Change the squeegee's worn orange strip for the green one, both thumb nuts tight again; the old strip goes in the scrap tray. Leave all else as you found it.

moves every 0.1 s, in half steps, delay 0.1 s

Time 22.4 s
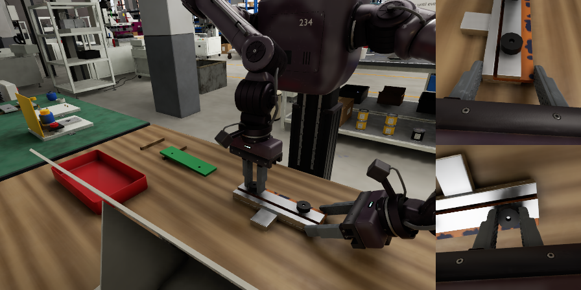C526 R517591374500600500424500564026e492485437 L545595350436553556565500576063e641532364

R501498503500396500500e502506497
R501498503500394500500e507500497
R501498503500394500500e507500497
R501498503500394500500e505504496
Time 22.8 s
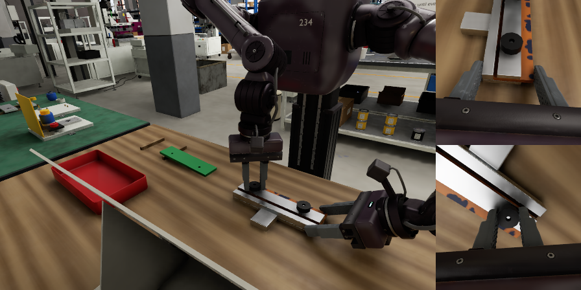C526 R517590374500600500401500489026e492485437 L545595350436553556565500576063e641532364

R501498503500394500500e505504496
R501498503500394500500e502506497
R501498503500394500500e505504496
R501498503500394500500e504502498
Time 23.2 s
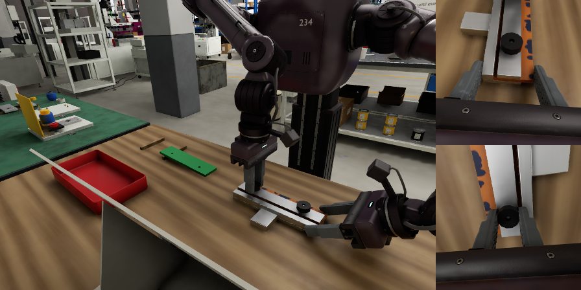C526 R517590374500600500440500420026e492485437 L545595350436553556565500576063e641532364

R501498503500402500510e502506497
R501498503500440500509
R501498503500480500500
hold
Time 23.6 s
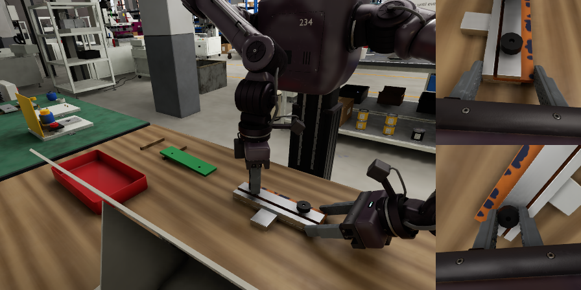C526 R517590374500600500501500400026e492485437 L545595350436553556565500576063e641532364

hold
hold
R498498503500508500500
R498498503500546500500
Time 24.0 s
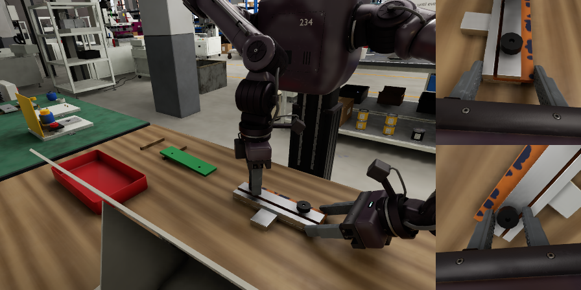C526 R518590374500600500503500400035e492485437 L545595350436553556565500576063e641532364

R500500504498586499500
R500500504498602499500
R498498503500604500500
R501498503500604500500
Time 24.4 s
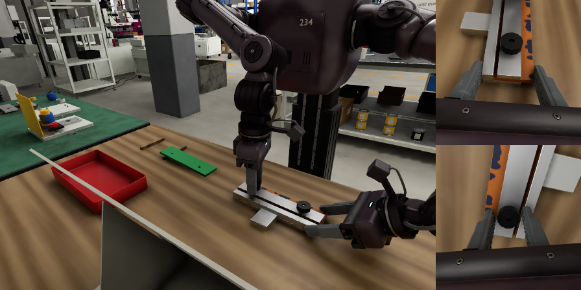C526 R517590374500600500451500413035e488489437 L545595350436553556565500576063e641532364

R501498503500606500500
R501498503500606500500
R500500504500604500500e500518496
R500500504500604500500e508500495
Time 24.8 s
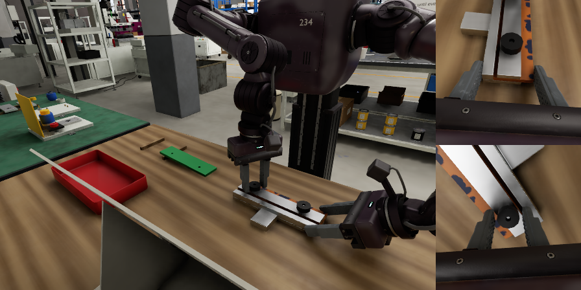C526 R517590374500600500403500476035e485496437 L545595350436553556565500576063e641532364

R499498502500606500500
R499498502500606500500e505504496
R500500504500606500500e510494495
R502498504500604500500e508500495
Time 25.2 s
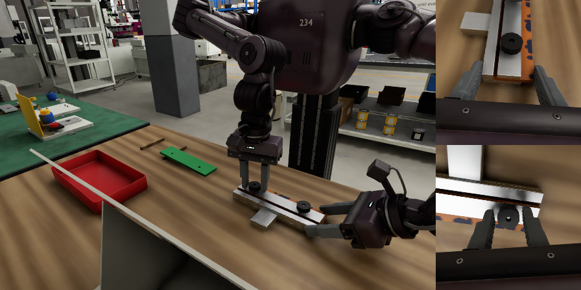C526 R517590374500600500416500554035e485497437 L545595350436553556565500576063e641532364

R501498503500604500500e504502498
R498498503500606500500e505504496
R498498503500606500500e505504496
R500498504500606500500e505502496
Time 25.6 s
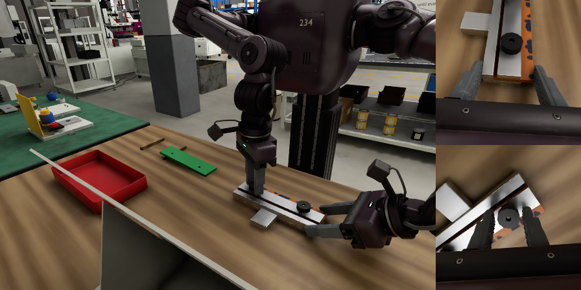C526 R517590374500600500481500598035e485497437 L545595350436553556565500576063e641532364

R500498504500606500500e509502494
R501498503500606500500e508502495
R501498503500606500500e508500495
R501498503500606500500e505504496
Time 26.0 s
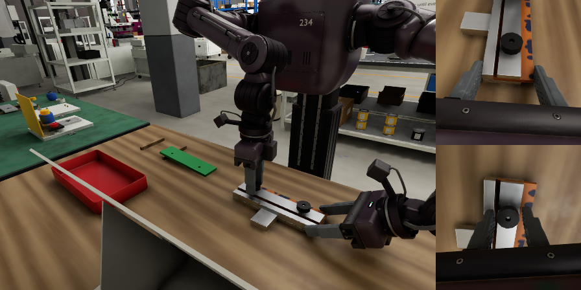C526 R517590374500600500558500581035e485497437 L545595350436553556565500576063e641532364

R500500504500606500500e505504496
R498500503500606500500e505506496
R499498502500604500477e504504498
R501498503498604499500
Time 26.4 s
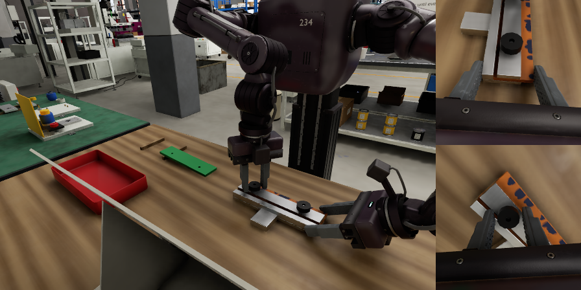C526 R517590374500600500599500513035e485497437 L545595350436553556565500576063e641532364

R500498504500598500500
R500500504500562500500e503514495
hold
hold
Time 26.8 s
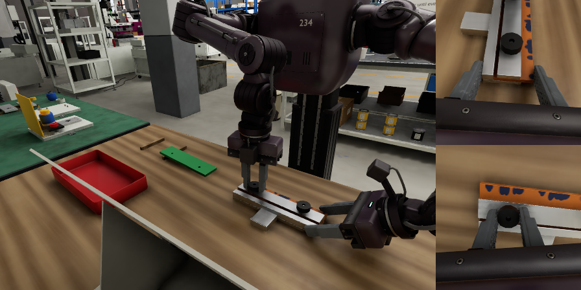C526 R517590374500600500586500449027e484500437 L545595350436553556565500576063e641532364

hold
R501498503500500500500
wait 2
R501498503500454500500
R501498503500410500500
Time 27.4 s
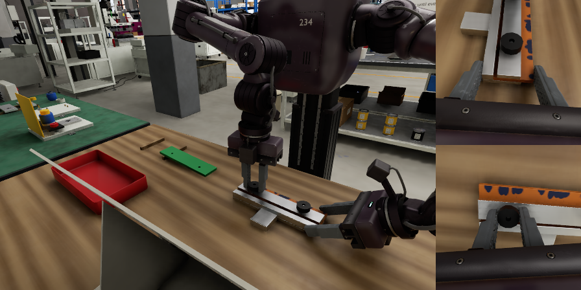C526 R517590374500600500588500453027e484500437 L545595350436553556565500576063e641532364

R501498503500396500500
R501498503500394500500e519470496
R501498503500394500500
R501498503500396500500
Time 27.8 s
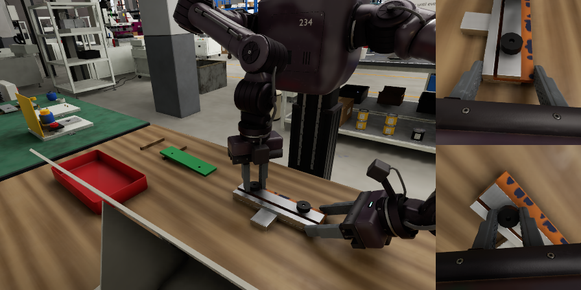C526 R517590374500600500595500530027e486494437 L545595350436553556565500576063e641532364

R501498503500394500500e520470499
R501498503500394500500
R501498503500396500500
R501498503500394500500
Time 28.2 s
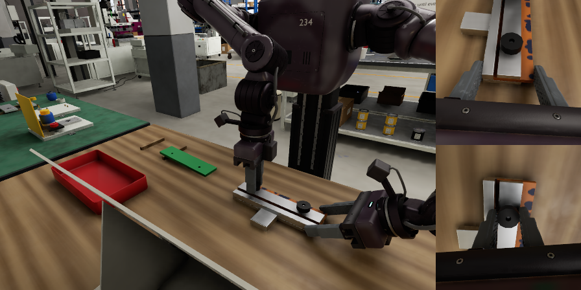C526 R517590374500600500544500590027e490487437 L545595350436553556565500576063e641532364

R501498503500394500500e506498499
R501498503500396500500e499510497
R500498504500396500500e502504497
R501498503500394500500e505502496
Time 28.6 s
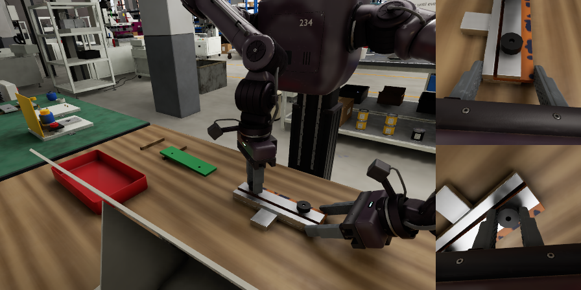C526 R517590374500600500465500594027e491485437 L545595350436553556565500576063e641532364

R501498503500394500500e504502498
R501498503500394500500e505504496
R501498503500394500500e507500497
R501498503500394500500e504504498
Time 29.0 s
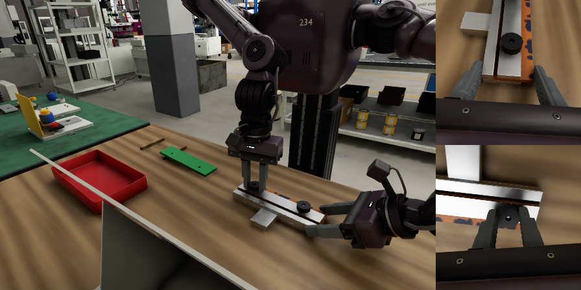C526 R517590374500600500408500539027e492485437 L545595350436553556565500576063e641532364

R501498503500394500500e502506497
R501498503500396500500e502506497
R501498503500396500500e505504496
R501498503500394500500e507500497
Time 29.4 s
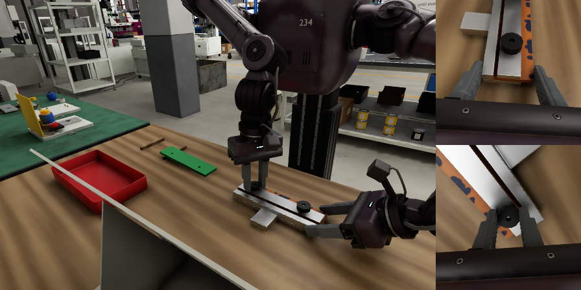C526 R517590374500600500408500460027e492485437 L545595350436553556565500576063e641532364

R501498503500394500500e507500497
R501498503500394500500e505504496
R501498503500394500500e500508496
R501498503500402500510e502506497
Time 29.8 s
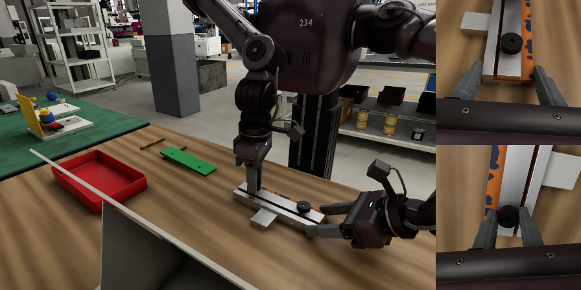C526 R517590374500600500466500406027e492484437 L545595350436553556565500576063e641532364

R501498503500440500508
R501498503500480500500
hold
R501498503500500500500
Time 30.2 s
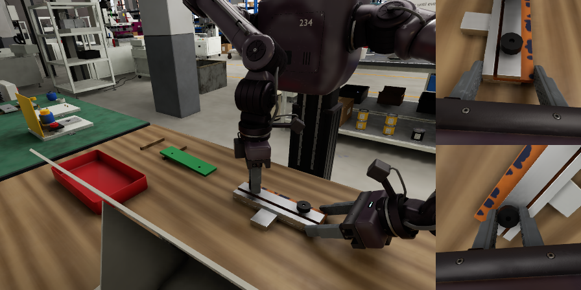C526 R517590374500600500503500400028e492484437 L545595350436553556565500576063e641532364

hold
R498500503500508500500
R498500503500546500500
R498498503500586500500
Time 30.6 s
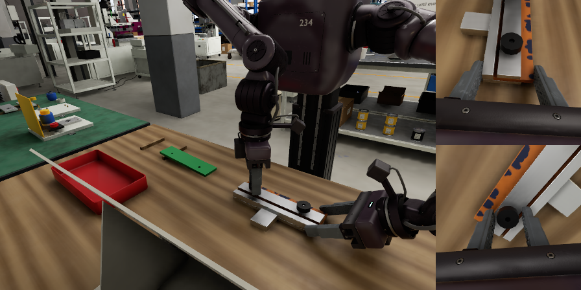C526 R517590374500600500496500400035e492485437 L545595350436553556565500576063e641532364

R500498504500602500500
R500498504500606500500
R501500503500606500500
R500500504499604502500
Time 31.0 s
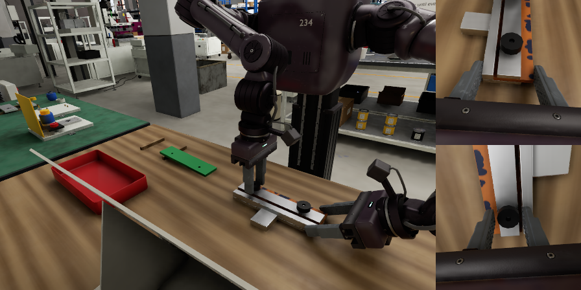C526 R517590374500600500427500432035e488491437 L545595350436553556565500576063e641532364

R500498504499604502500
R501498503500606500500e500518496
R501500503500606500500e502510497
R499498502500606500500e504502498
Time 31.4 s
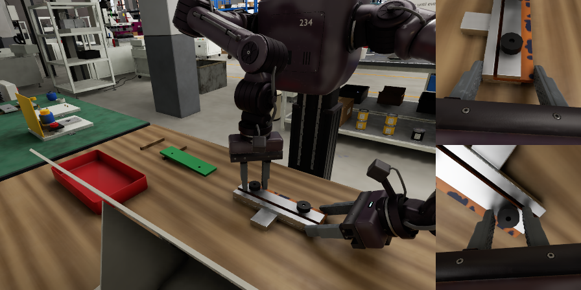C526 R517590374500600500400500506035e485496437 L545595350436553556565500576063e641532364

R498498503500606500500e507496497
R500498504499604502500e504500498
R501498503499604502500e504502498
R501500503500606500500e504502498
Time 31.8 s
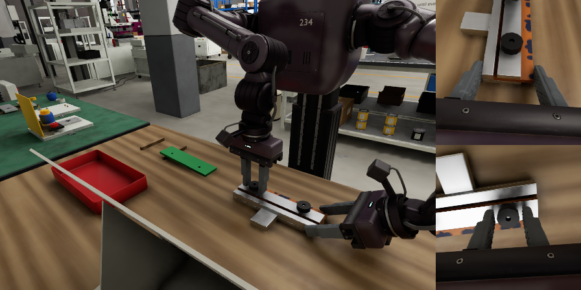C526 R517590374500600500436500577035e485496437 L545595350436553556565500576063e641532364

R501498503498606499500e501506498
R500498504500606500500e504502498
R500500504500606500500e507498497
R501498503500604500500e504502498
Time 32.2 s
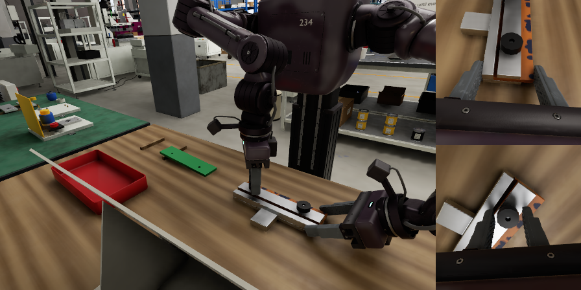C526 R517590374500600500512500599035e485496437 L545595350436553556565500576063e641532364

R501498503500604500500e504502498
R498498503500606500500e505504496
R498498503500606500500e504502498
R501498503500606500500e504502498
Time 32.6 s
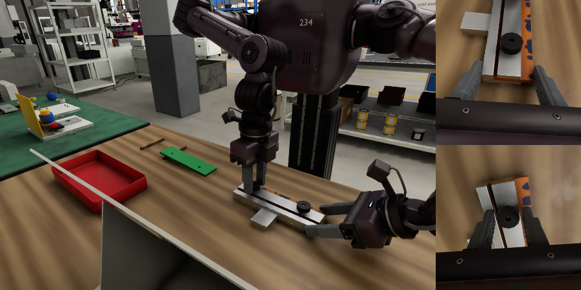C526 R517590374500600500580500560035e485496437 L545595350436553556565500576063e641532364

R501498503500606500500e501508498
R501500503500606500477e504504498
R500500504500606500500
R500498504500598500500e499516497
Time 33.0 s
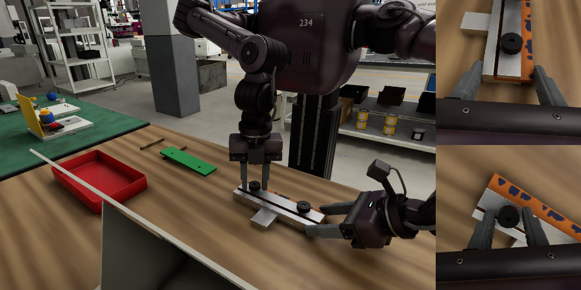C526 R517590374500600500599500483035e485497437 L545595350436553556565500576063e641532364

R498498503500560500500
R499498502498520499500
L500498504
hold
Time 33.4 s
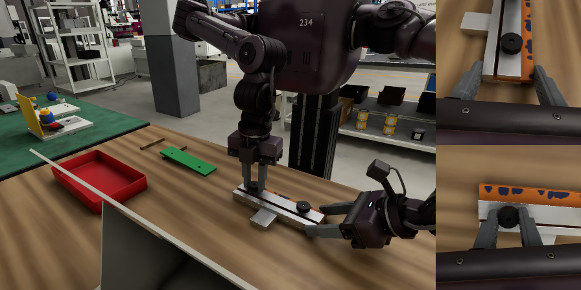C526 R517590374500600500586500448025e484499437 L545595350436553555565500576063e641532364

hold
hold
R501498503500454500500
R501498503500410500500
R501498503500396500500
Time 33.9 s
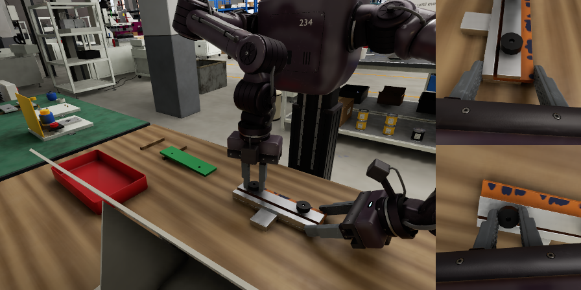C526 R517590374500600500596500470025e485498437 L545595350435553555565500576063e641532364

R501498503500394500500e519470496
R501498503500394500500
R502498504500394500500
R502498504500394500500e520472499
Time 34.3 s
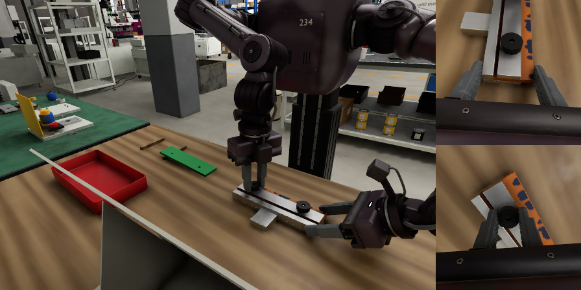C526 R517590374500600500587500549025e487492437 L545595350435553555565500576063e641532364

R501498503500394500500
R501498503500394500500
R501498503500394500500
R501498503500396500500e508496498
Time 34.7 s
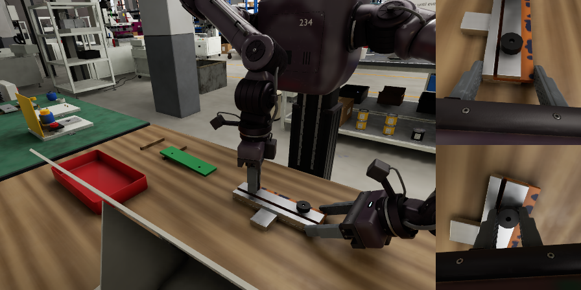C526 R517590374500600500524500597025e491486437 L545595350436553556565500576063e641532364

R502498504500396500500e498512496
R501498503500394500500e499508497
R501498503500394500500e505502496
R501498503500394500500e504502498
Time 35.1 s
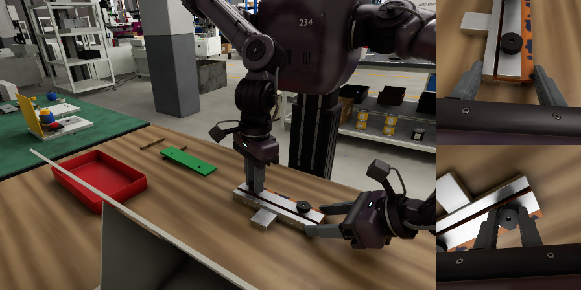C526 R517590374500600500447500585025e491485437 L545595350436553556565500576063e641532364

R501498503500394500500e505504496
R501498503500394500500e505504496
R501498503500394500500e507500497
R501498503500394500500e505504496
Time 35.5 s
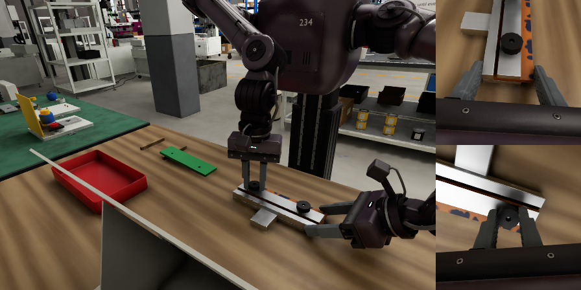C526 R517590374500600500402500519025e492485437 L545595350436553556565500576063e641532364

R501498503500396500500e503508495
R501498503500396500500e503508495
R501498503500394500500e506506494
R501498503500394500500e508502495
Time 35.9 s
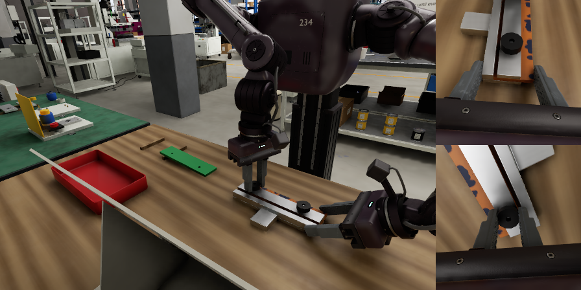C526 R517590374500600500418500442025e491485438 L545595350436553556565500576063e641532364

R501498503500394500500e507500497
R501498503500394500500e504502498
R501498503500402500510e504502498
R499498502500440500500
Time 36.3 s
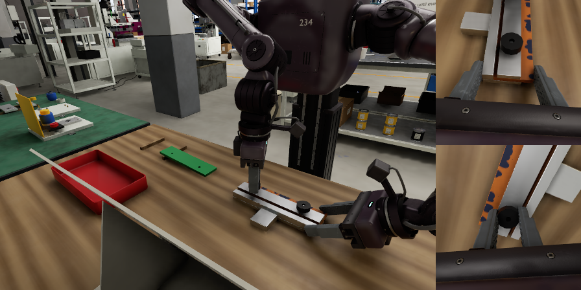C526 R517590374500600500485500401025e492484438 L545595350436553556565500576063e641532364

R499498502500480500500
hold
R500500504500508500500
R500500504500546500500
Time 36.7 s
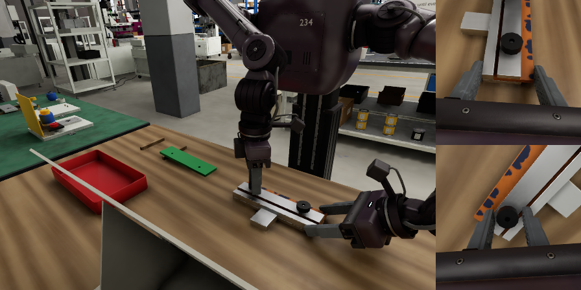C526 R517590374500600500502500400035e492484437 L545595350436553556565500576063e641532364

R500498504499586502500
R500498504499602502500
R498498503500604500500
R498500503500606500500
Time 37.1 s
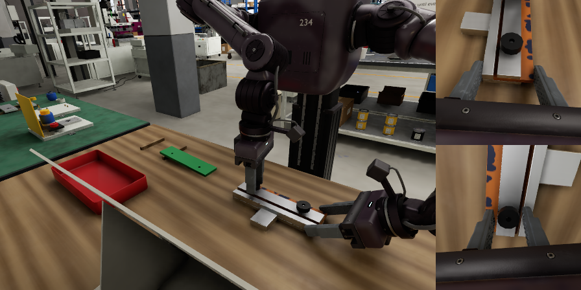C526 R517590374500600500442500418035e489488437 L545595350436553556565500576063e641532364

R501500503500606500500
R501498503498604499500
R500498504500604500500e497518498
R500500504500606500500
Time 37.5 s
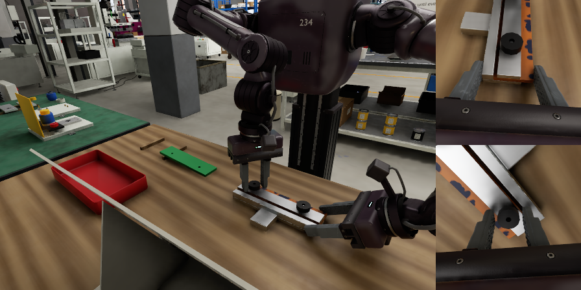C526 R517590374500600500401500486035e485495437 L545595350436553556565500576063e641532364

R501498503499606502500e505506496
R501498503500606500500e510494495
R501498503500606500500e507498497
R498498503500606500500e504502498
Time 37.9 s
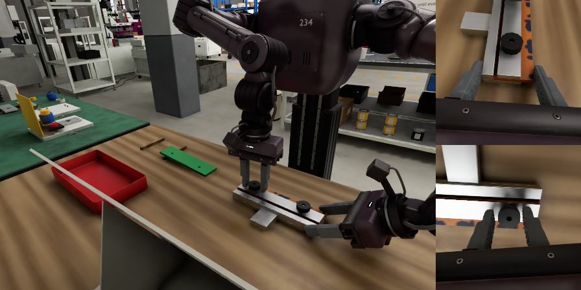C526 R517590374500600500422500562035e485496437 L545595350436553556565500576063e641532364

R500498504500604500500e505504496
R501498503500606500500e505504496
R501500503500606500500e505504496
R499498502499604502500e504502498
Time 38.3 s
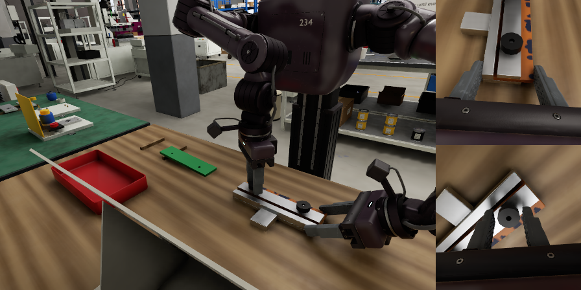C526 R517590374500600500492500600035e485496437 L545595350436553556565500576063e641532364

R500498504499604502500e504502498
R500498504500606500500e507496497
R499498502500606500500e504502498
R501498503500606500500e504504498
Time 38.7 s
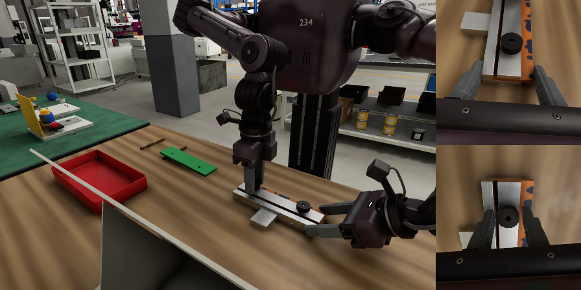C526 R517590374499600500566500575035e485496437 L545595350436553556565500576063e641532364

R500500504498606499500e502508497
R500498504498606499500e502506497
R500498504500606500477e505504496
R501500503500604500500
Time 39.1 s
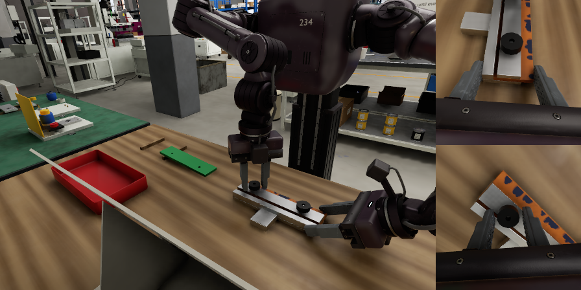C526 R517590374500600500600500503035e485497437 L545595350436553556565500576063e641532364

R501500503500598500500e499520497
R498500503500562500500
hold
hold
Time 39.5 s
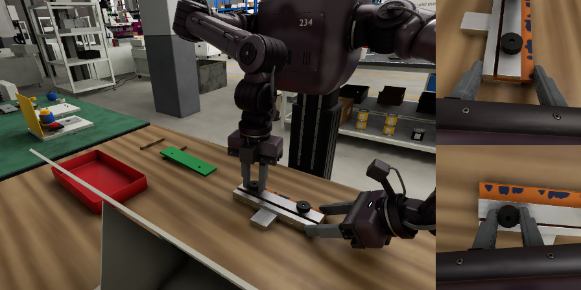C526 R517590374499600500586501449027e484499437 L545595350436553556565500576063e641532364

hold
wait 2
R502498504498456499500
R502498504498410499500
R501498503500396500500
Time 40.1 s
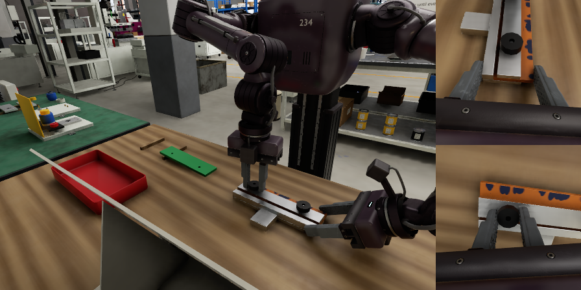C526 R517590374499600500592500461027e484499437 L545595350436553556565500576063e641532364

R501498503500394500500e517472496
R501498503500394500500
R501498503500394500500
R501498503500394500500e524470496
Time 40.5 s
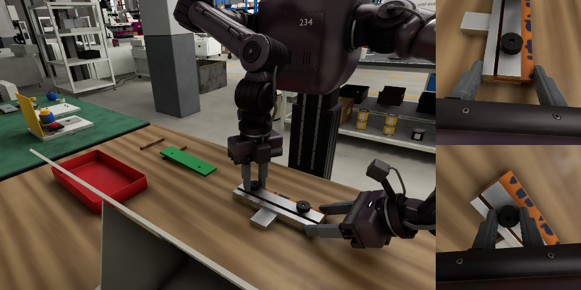C526 R517590374500600500592501540027e487493437 L545595350436553556565500576063e641532364

R501498503500396500500
R501498503500396500500
R501498503500394500500e519484496
R501498503500394500500e512494496
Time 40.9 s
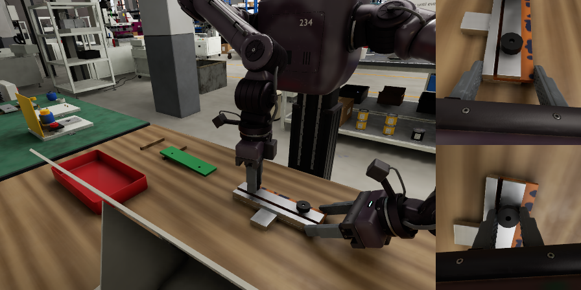C526 R517590374500600500535500594027e490486438 L545595350436553556565500576063e641532364

R499498502500394500500e508500495
R499498502500394500500e508502495
R499498502500394500500e505504496
R501498503499394502500e505504496
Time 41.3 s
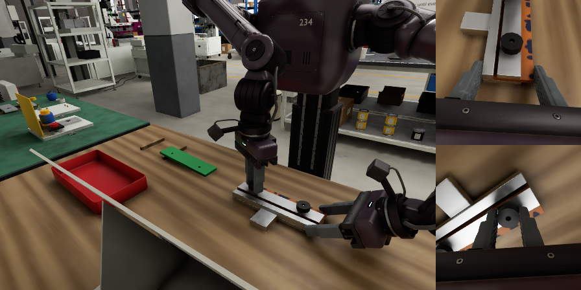C526 R517590374500600500455500589027e492484438 L544595350435553555565500576063e641532364

R501498503499396502500e503508495
R501498503500396500500e503508495
R501498503500394500500e508502495
R501498503499394502500e508502495
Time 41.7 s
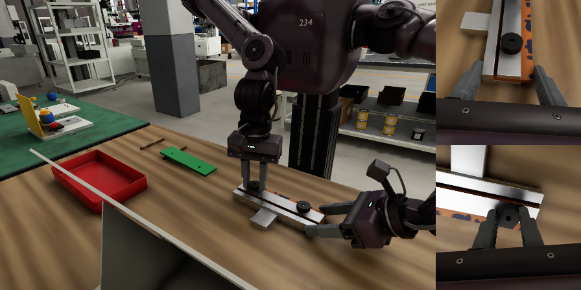C526 R517590375500600500404500530027e491485438 L545595350436553555565500576063e641532364

R501498503500394500500e502506497
R501498503500394500500e508502495
R501498503499394502500e508500495
R502498501500394500500e505504496
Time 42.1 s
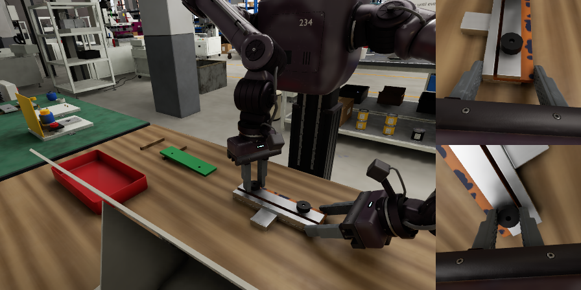C526 R517590375500600500413500451027e492484438 L545595350436553556565500576063e641532364

R502498501500394500500e502508497
R501498503500394500500e502506497
R501496503498402499500e504500498
R501492503498440499500
